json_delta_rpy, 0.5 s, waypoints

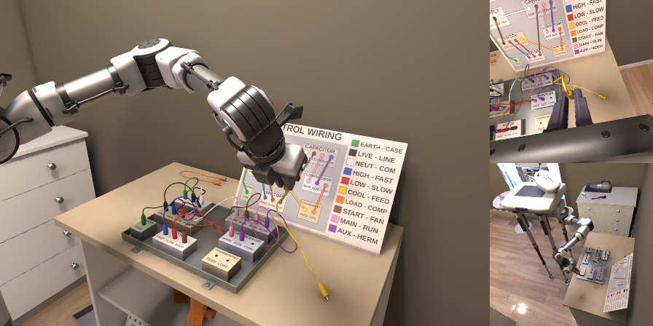R 538 -499 265, 64 0 -77, 0 -100 0, 11. Base. Camera -19 -752 560, 78 49 -39, 53 -85 1

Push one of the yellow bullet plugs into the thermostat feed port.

{"arm": {"position": {"x": -18.4, "y": 99.5, "z": -94.5}, "rotation": {"roll": 0.2, "pitch": 0.3, "yaw": 0.1}, "grip": 0.00}, "base": {"forward": -0.1, "left": 0.1, "turn_left": 0.0}}
